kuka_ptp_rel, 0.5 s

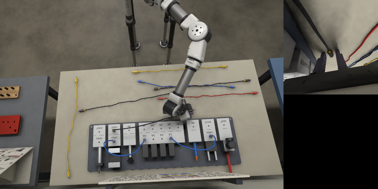R joints -37 99 120 75 95 91 40, 815 170 16, -14 56 -82, -97 -23 0, 27. Torso joints 618. Base. Camera 1089 -66 1110, -33 -3 -94, 5 100 -4

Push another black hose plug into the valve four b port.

PTP_REL {A1 0.07, A2 -0.04, A3 0.06, A4 -0.03, A5 0.05, A6 0.00, A7 -0.10}
GRIP(0.0)
